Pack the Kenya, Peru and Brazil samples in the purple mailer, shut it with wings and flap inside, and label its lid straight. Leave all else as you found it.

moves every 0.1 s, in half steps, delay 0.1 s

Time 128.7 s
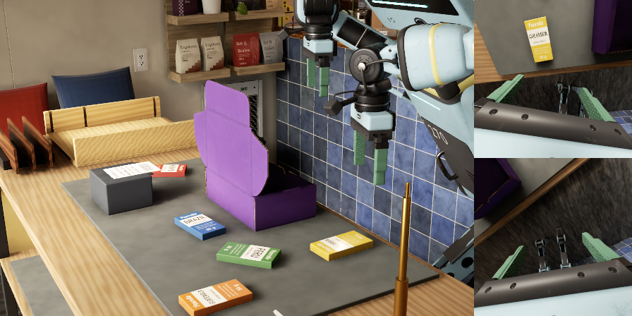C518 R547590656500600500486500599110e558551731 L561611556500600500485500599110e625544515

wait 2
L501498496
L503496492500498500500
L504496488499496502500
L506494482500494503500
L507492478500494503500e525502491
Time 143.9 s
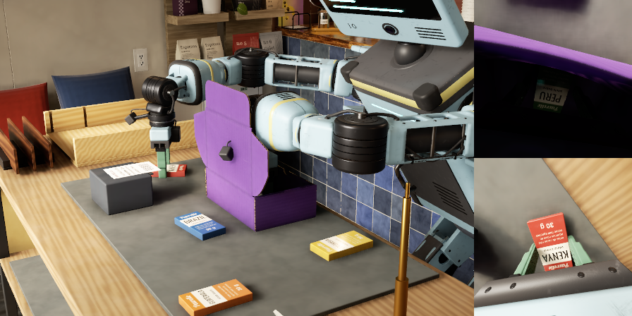C518 R449643656500600500503500600056e507584707 L507643596500600500453500588082e552587533

L500502497500500500500
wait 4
R500466503 L498462499
R502426501 L501422496
R515394494499498502500 L510392487500504503500
R540396488500496500500e504476508 L523394470499508504500e519442472
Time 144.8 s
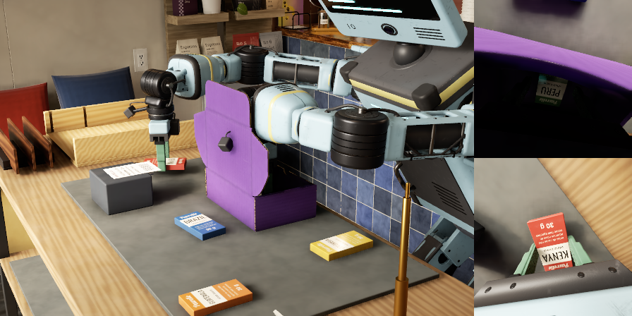C518 R449633657500600500503500600056e507579708 L507632596500600500453500588082e553581532

R572422480500488500500e518462529 L541426438498518509500e539456437
R602458473500480500500 L558462410496530512500
R618480466500476500500 L566486397496534515500
R621492460501476498500 L569494396495534516500
R613496447500478497500 L570500395495534516500e597508393
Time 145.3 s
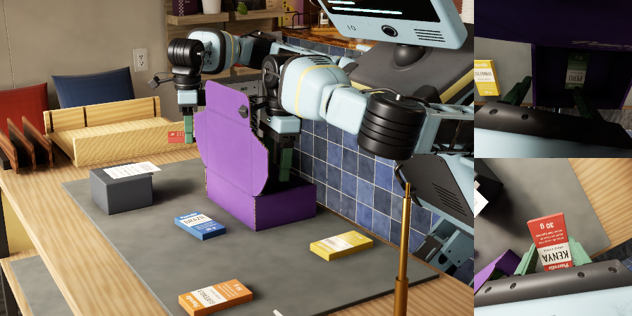C518 R472618650499600500487500599056e512573716 L520618576489599499474498596082e569576508

R604496429500478497500 L566498394496534515500
R586498407500478497500e480482444 L549498389496536515500
R568504393501480498500e475480419 L527500384498538516500
R556504386500480500500e474484406 L489500387499540517500
R550504384498480499500e479486397 L453498395501540518500
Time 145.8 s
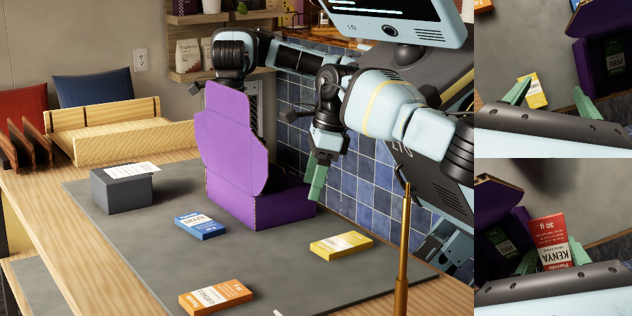C518 R496618627499600501468499595056e507569701 L532617546473596503508499600082e598582486

R549504386498482499500 L418498413502540520500
R546502389498484499500 L395498436505540519500e494516501
R539502408500486500500 L379498466506542518500
R528502435500488500500 L376498496508542519500
R513502467 L380500536510542520500
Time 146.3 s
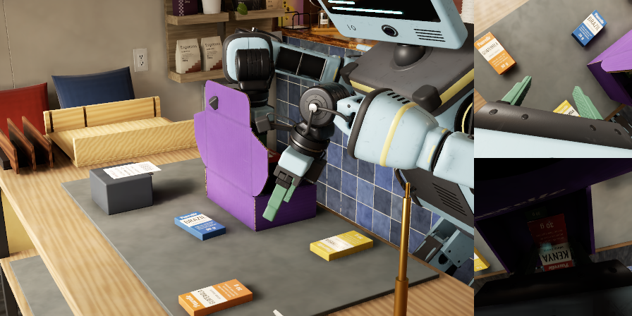C518 R508618600500600501454499589056e506567675 L507617528462590520544499590082e594587487

L390504569511540519500
L411510598512540517500e418520553
L428516614513540515500e427520554
L439518620514538514500
R501500498 L443516618513536513500
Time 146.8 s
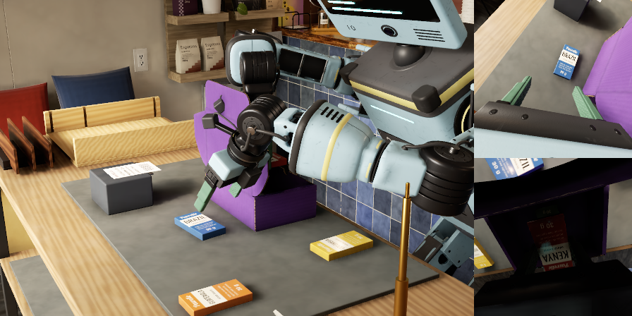C518 R509618597500600500453500588056e506567674 L483620550461581544574499567082e573593501

L453514598511532511500
L466510572508524509500
L482506539506512505500
hold
hold
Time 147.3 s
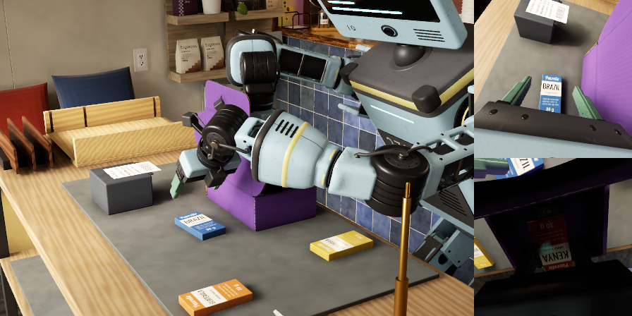C518 R509618597500600500453500588056e506567674 L474622569467574558587500549082e564598512

L500500500
R497504500 L500504503
R494528498 L505526504
R491554495 L508552503e509522492
R491566493 L508564503
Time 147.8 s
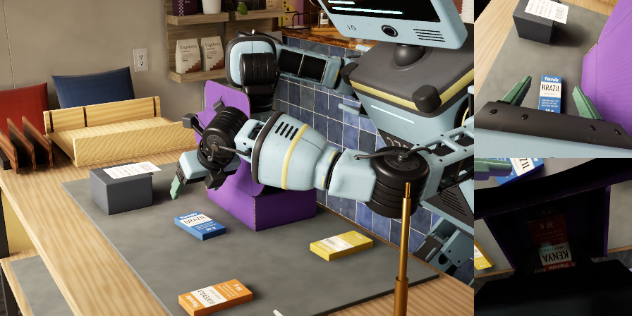C518 R508624597500600500453500588056e505570674 L475628570467574558587500550082e565601511

R491562495 L506560505
R494554498e496520499 L503556502
R498546499 L502548501
R501530498 L500532500
R500518500 L500520500
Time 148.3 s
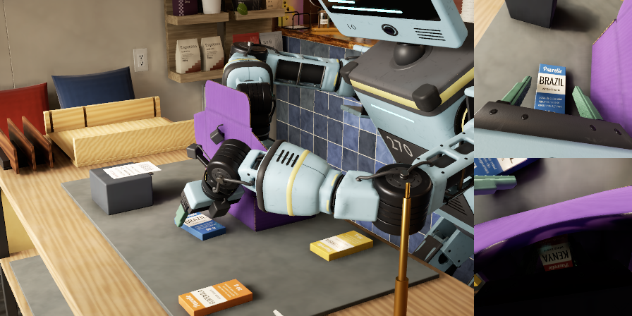C518 R507637596500600501453500588056e504576673 L476641570467574558587500549082e566607511

L500508500
hold
hold
R500502500500500500526 L500500500498500499460
L498500499498500499460
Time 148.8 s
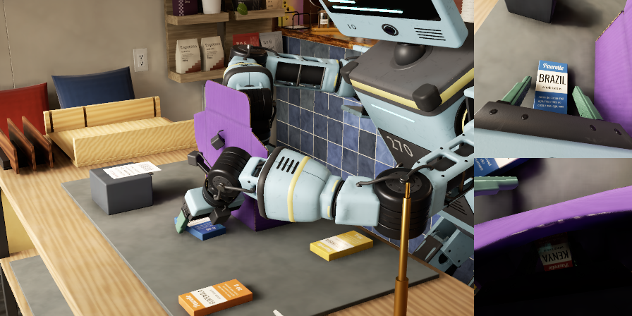C518 R506638596500600500453500588056e503576673 L476642570467574558587500550082e566608511

L500500500500500500460
R500500500 L500500500502500501460
L500500500500500500490
L500502500500500500490
L500500500500500500490
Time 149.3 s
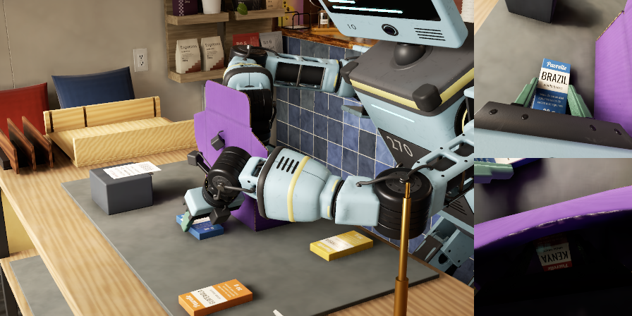C518 R507639596500600500453500588082e503577673 L475642570467574558587500550056e566608512

hold
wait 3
R500460500 L500462500
R499420504 L501420498
R496400525499502502500 L508392486e498442486
R493404551498502506500 L519394466
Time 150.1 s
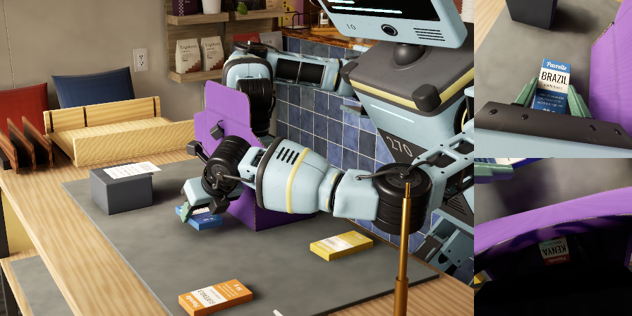C518 R506628597500600500453500588082e505570676 L476632570467574558587500550056e566601510

R489426583497504510500e512460588 L532422433
R486454609496506512500e517474615 L544456405
R483472619494506511500e522492627 L552482388
R483474622496506512500 L558490388500500500500
R483474622496506512500 L569492396500498500500
